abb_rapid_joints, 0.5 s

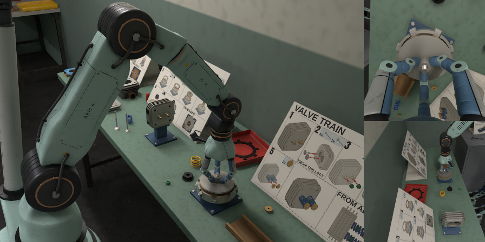R joints 5 19 111 2 42 0, 431 -36 82, -1 1 -100, 99 -10 -1, 19, tips 0 -17 145, 16 9 145, -15 8 145. Torso joints 251. Base. Camera -111 -691 769, 46 73 -50, 85 -53 1
MoveAbsJ [4.9,18.9,110.5,1.7,42.3,-0.1], vmax, fine, tool0;
g_MoveTo 19.4;
Set_thumb [0.0,-17.4,145.4];
Set_index [15.9,9.0,145.4];
Set_middle [-15.5,8.1,145.3];
Set_torso [250.6];
Set_base [0.0,0.0,0.0];

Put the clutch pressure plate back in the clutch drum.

MoveAbsJ [4.9,20.2,111.0,1.8,40.5,-0.2], vmax, fine, tool0;
g_MoveTo 4.6;
Set_thumb [0.0,0.3,136.0];
Set_index [-8.1,-4.0,129.4];
Set_middle [7.5,-3.9,130.3];
